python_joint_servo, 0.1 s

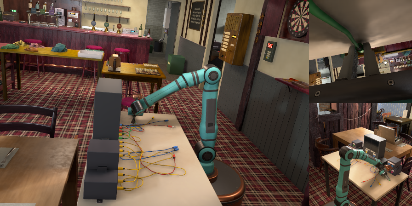R joints 13 2 124 -61 67 119, 557 -296 15, -13 -80 -58, 99 -15 0, 12. Camera 1056 1527 767, -32 -89 -32, -95 30 12
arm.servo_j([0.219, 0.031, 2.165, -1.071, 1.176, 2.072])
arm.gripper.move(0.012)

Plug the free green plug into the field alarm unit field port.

arm.servo_j([0.299, 0.003, 2.122, -0.962, 1.110, 1.924])
arm.gripper.move(0.000)
